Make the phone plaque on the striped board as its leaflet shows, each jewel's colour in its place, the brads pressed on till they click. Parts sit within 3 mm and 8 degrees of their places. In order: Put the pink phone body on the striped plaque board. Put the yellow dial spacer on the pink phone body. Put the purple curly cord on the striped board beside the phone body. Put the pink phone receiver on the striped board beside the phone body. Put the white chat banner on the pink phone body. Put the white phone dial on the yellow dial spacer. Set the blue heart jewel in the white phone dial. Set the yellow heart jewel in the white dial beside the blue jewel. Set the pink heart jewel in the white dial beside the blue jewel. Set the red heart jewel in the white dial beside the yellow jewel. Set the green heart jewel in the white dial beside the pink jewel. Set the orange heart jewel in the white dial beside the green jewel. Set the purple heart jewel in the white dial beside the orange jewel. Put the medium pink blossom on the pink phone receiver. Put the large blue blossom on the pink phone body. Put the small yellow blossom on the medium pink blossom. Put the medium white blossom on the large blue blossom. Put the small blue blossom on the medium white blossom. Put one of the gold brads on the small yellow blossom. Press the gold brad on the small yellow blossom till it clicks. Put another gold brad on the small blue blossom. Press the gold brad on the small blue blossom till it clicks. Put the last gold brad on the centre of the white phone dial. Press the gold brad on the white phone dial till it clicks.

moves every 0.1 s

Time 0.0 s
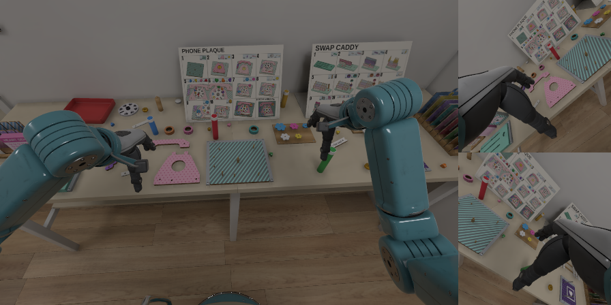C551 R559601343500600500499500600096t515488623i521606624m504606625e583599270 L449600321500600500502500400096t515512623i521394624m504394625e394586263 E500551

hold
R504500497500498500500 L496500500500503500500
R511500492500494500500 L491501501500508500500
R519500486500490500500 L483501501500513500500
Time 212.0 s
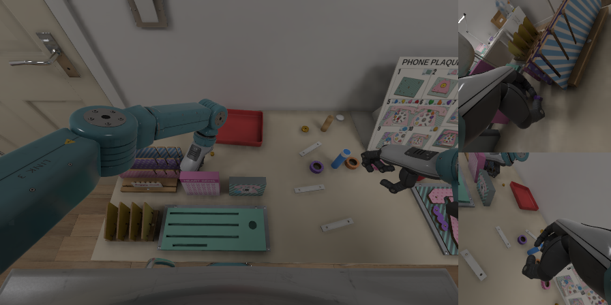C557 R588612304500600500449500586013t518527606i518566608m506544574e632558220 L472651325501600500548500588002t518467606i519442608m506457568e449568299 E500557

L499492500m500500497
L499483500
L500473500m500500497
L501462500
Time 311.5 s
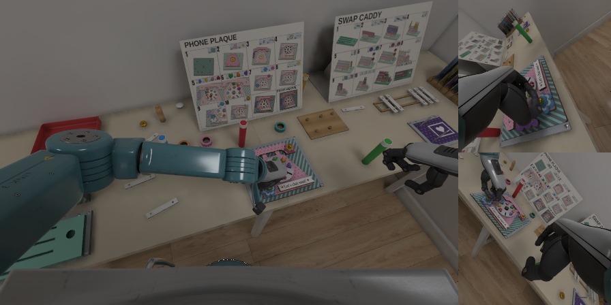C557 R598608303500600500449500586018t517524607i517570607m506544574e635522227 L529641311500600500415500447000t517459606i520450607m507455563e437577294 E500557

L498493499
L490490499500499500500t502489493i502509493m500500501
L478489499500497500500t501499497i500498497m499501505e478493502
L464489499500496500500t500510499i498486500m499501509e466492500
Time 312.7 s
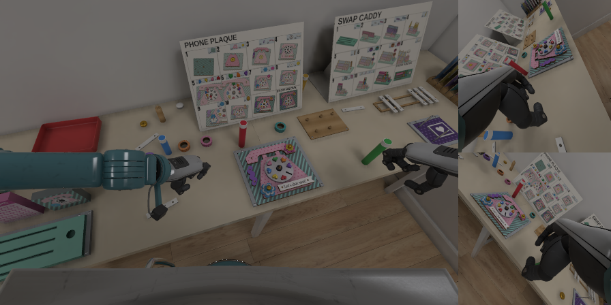C557 R598609303500600501449500586018t517524607i517570607m506544574e635522227 L472629307500600501429501430014t518473606i517433608m506457574e388564277 E500557

L437492497499493500500
L437492497500493501500
L438492496500493501500
L438491496499493500500
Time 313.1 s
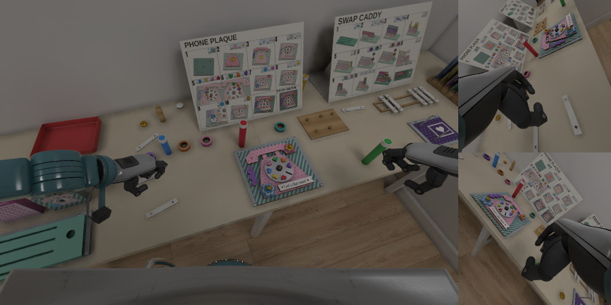C557 R598609303500600501449500586018t517524607i517570607m506544574e635522227 L445625305500600501436500423013t518473606i517433608m506457574e371552257 E500557

L438491497499493500500
L438491497500493500500
L438491496500493500500
L441490497500493500500
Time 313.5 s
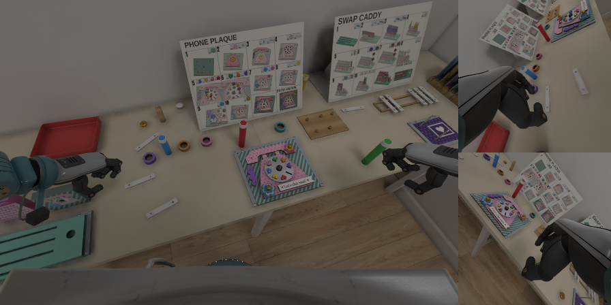C557 R598609303500600501449500586018t517524607i517570607m506544574e635522227 L419621303501600500445501417013t518473606i517433608m506457574e365540236 E500557

L448489498500494501500
L458490498500496501500e499490474
L469490498499497500500
L481492499500498500500
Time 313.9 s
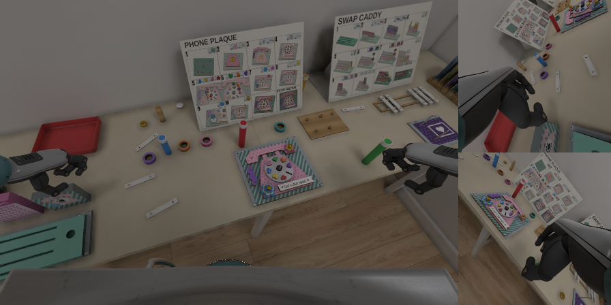C557 R598609303500600501449500586018t517524607i517570607m506544574e635522227 L403616302500600500450501413013t518473606i517433608m506457574e365534224 E500557

L493496499
hold
hold
L500500500
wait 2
B501498500
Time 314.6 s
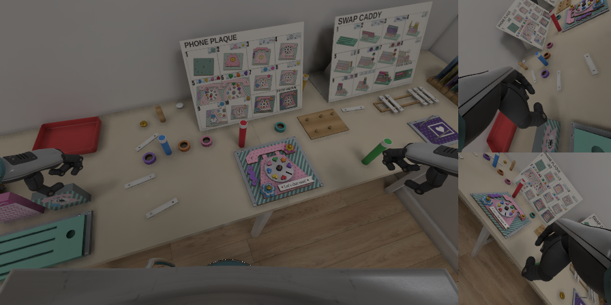C557 R598609303500600500449500586018t517524607i517570607m506544574e635522227 L402616302500600501450501413013t518473606i517433608m506457574e365534223 E500557

B502493500
B504485500
B506477500
B508470500
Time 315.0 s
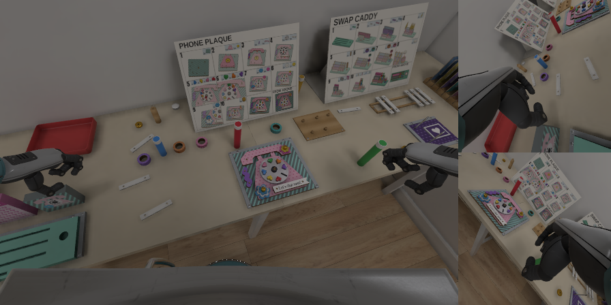C557 R598608303500600501449500586018t517524607i517570607m506544574e636522227 L402616302500600501450501413013t518473606i517433608m506457574e366534223 E500557

B510464500
B512457500
B513451500
B515447500
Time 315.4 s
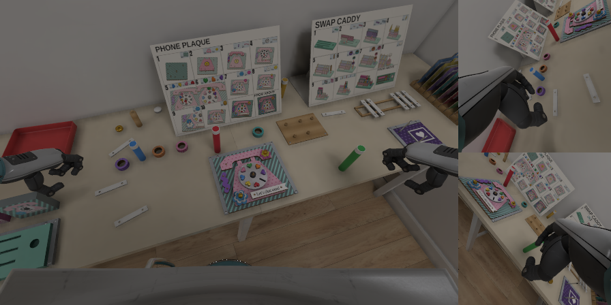C557 R598608303500600500449500586018t517524607i517570607m506544574e636522227 L402616302500600501450501413013t518473606i517433608m506457574e366534223 E500557

B516443500
B517439500
B518436500
B518434500
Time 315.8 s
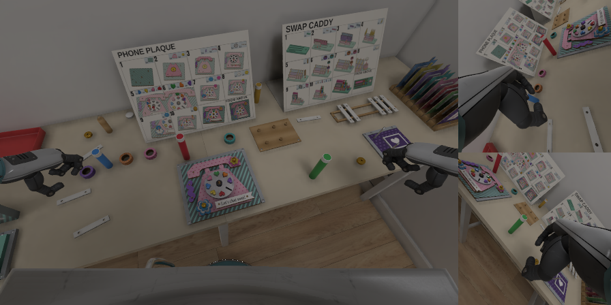C557 R598608303500600500449500586018t517524607i517570607m506544574e635522227 L402616302500600501450501413013t518473606i517433608m506457574e365534223 E500557

B518433500
B518433500
B519434500
B518436500
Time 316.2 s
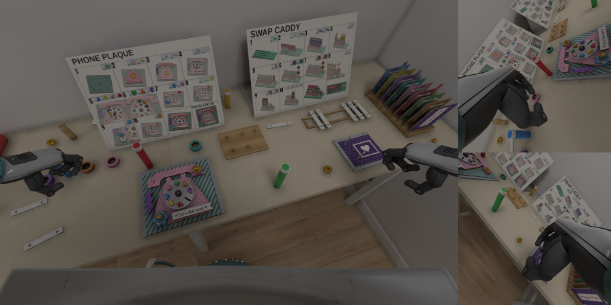C557 R598609303500600500449500586018t517524607i517570607m506544574e635522227 L402616302500600501450501413013t518473606i517433608m506457574e365534223 E500557

B517438500
B516441500
B515445500
B514450500
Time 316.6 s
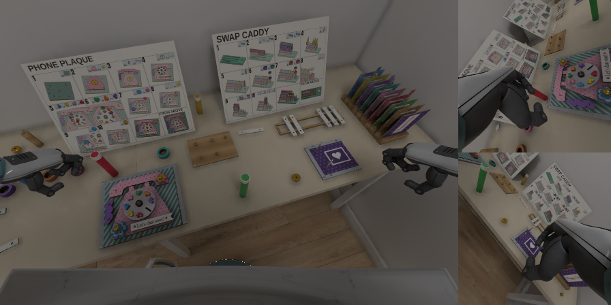C557 R598609303500600500449500586018t517524607i517570607m506544574e635522227 L402616302500600501450501413013t518473606i517433608m506457574e365534223 E500557

B513456500
B511462500
B508468500
B506475500
